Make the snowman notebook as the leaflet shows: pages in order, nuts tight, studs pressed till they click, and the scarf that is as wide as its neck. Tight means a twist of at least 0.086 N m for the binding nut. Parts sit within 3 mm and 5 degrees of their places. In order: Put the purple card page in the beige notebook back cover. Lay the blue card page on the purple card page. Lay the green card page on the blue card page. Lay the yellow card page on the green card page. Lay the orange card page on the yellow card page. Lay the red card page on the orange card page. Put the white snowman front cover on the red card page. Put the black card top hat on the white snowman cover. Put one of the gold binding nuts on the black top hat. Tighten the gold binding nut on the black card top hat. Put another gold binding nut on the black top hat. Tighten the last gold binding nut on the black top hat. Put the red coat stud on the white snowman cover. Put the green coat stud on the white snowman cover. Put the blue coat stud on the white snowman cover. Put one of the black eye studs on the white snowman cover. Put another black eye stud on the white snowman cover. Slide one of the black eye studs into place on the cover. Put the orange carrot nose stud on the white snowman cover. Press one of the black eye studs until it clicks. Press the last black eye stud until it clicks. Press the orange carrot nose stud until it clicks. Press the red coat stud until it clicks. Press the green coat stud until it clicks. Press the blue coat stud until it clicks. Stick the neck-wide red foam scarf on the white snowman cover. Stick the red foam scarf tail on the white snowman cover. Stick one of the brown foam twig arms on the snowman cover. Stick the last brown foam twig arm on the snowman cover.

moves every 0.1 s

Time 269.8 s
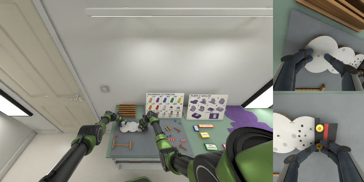C543 R516736360502600500600498496009t500486645i512512646m488512646e545657278 L463736370520598505595479523028t500523645i512478646m488478647e438628298

R499499500501581501500
R500499499502575501500 Lm500495501
R500499499502568501500t500506498i500496499m500496499
R499498500502550501500t500503499i500498499m500499499
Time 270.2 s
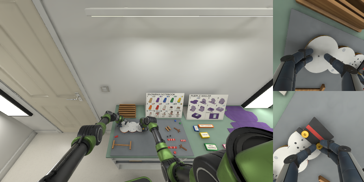C543 R516736360500600499567499425009t500486645i512512646m488512646e546661266 L463736370520598505595479523028t500523645i512478646m488478646e438628298

R499498500502530501500t500499500i500501500m500501500
Rt500498500i500502500m500502500 Li500500501
Rt500497500i500502500m500502500
hold
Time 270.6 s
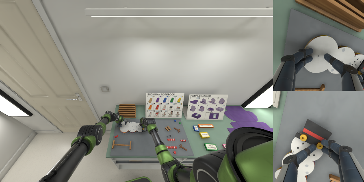C543 R515735361499600500552501415014t500484645i512515647m488515647e546661263 L463736370520598505595479523028t500523645i512478647m488477647e438628298

R500500499
R500500499500500499500i500500499 Lm500496502
R500500499500499499500
R500499499500485499500
R500498498500466499500
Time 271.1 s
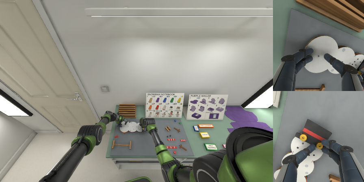C543 R515735361500600500554500416015t500483645i512516646m488515646e546661263 L463736370520598505595479523028t500523645i512478647m488478647e438628298

R500497498500448500500
R499497498500434500500i500501500m500501500
R499497499500425501500t500499501i500501501 Lm500496501
R499498500500420502500
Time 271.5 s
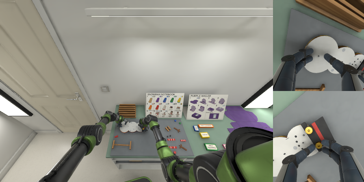C543 R516735360502600500593498463016t500483645i512516646m488516646e546660270 L463736370520598505595479523028t500523645i512478647m488478647e438628298

R499498500500417502500m500501500
R499498499499417502500t500499500m500501500
R499498498499416501500i500501500
R500498498498417500500m500501500 Li500499500
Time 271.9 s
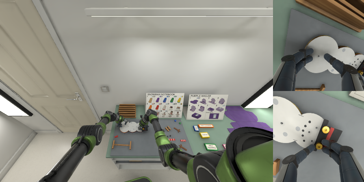C543 R516735360501600502588499548018t500482646i512517647m488517646e544655285 L463736370520598505595479523028t500523645i512479647m488478647e438628298

R501498498498417500500
R501497498498417500500
R501498497498417499500
R502498497499416499500
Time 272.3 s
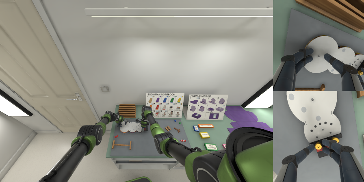C543 R516735360499600502518498598019t500481646i512518647m488517647e538648297 L463736370520598505595479523028t500523645i512478646m488478646e438628298

R502498498499416498500 Lm500496502
R502498499499416498500 Li500498500
R502498499500417498500
R502499499500417498500
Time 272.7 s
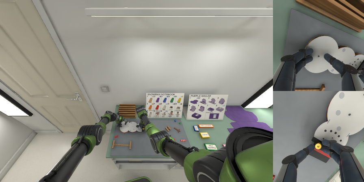C543 R516735360498600501435498576019t500481646i512518647m488517647e533648296 L463736370520598505595479523028t500523645i512478646m488478646e438628298

R502499499501416498500
R502499500501416498500
R502499501501416498500
R502499501502416498500
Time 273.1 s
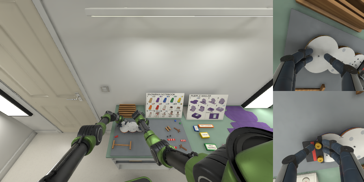C543 R516735360498600499400498497019t500481646i512518647m488517647e534654284 L463736370520598505595479523028t500523645i512477646m488478647e438628298

R501499501502416498500 Li500500501
R501498501503416499500
R500498501503417499500
R500500501503423500500 Li500501500
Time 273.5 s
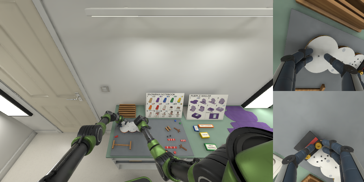C543 R516735360499600497440498420019t500481646i512518647m488517647e540659270 L463736370520598505595479523028t500523645i512477647m488478647e438628298

R500501501503429500500
R500501502503445501500
R500500503503465501500
R500499503503483501500
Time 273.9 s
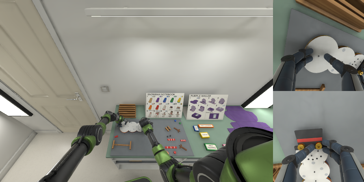C543 R516735360500600499500499400019t500481645i512518647m488517647e544661263 L463736370520598505595479523028t500523645i512478647m488478647e438628298

hold
hold
hold
Lm500495501
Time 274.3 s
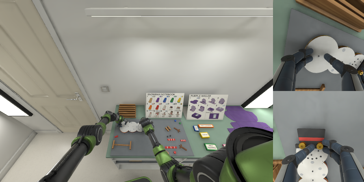C543 R516735361500600500506500400019t500481645i512518647m488517647e545661263 L463736370520598505595479523028t500523645i512478647m488478647e438628298

R500499498
Rt500504500i500496500m500496500
Rt500505500i500495500m500495500
Rt500505500i500495500
Rt500505500i500495500m500495500
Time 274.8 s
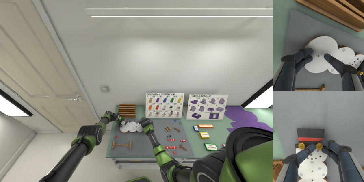C543 R516735361500600500506500400012t500485646i512514647m488514647e545661262 L463736370520598505595479523028t500523645i512478646m488478646e438628298

Rt500501500i500495500m500499500
Rt500503499i500498499m500497499
Rt500506497i500496498m500495498 Li500499500
Rt500509496i500494497m500493497
R500500499500503500500
R500500499500518500500i500493497m500493497
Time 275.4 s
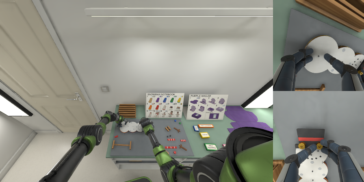C543 R516735361500600500504500400009t500487645i512513647m488513647e545661262 L463736370520598505595479523028t500523645i512478646m488478646e438628298

R500500499500536500500t500508497 Lm500496502
R501500499500553500500
R501500499500567500500
R501499499500576499500
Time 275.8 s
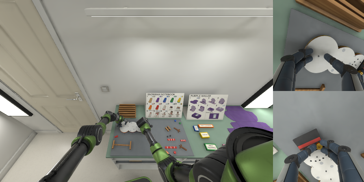C543 R516736360499600499452499413009t500487645i512512646m488512646e542660266 L463736370520598505595479523028t500523645i512478646m488478647e438628298

R501499499500581499500
R501499499500583498500
R500499499500583498500 Li500501500
R500499499500584498500
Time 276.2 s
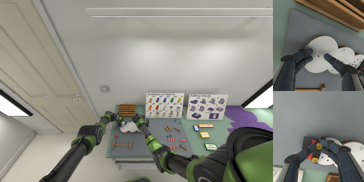C543 R516736360498600500402498481008t500486645i512512646m488512646e536656279 L463736370520598505595479523028t500523645i512478646m488478647e438628298

R500499498499584498500
R500499498499584499500
R499499498498583499500
R499499498498583500500
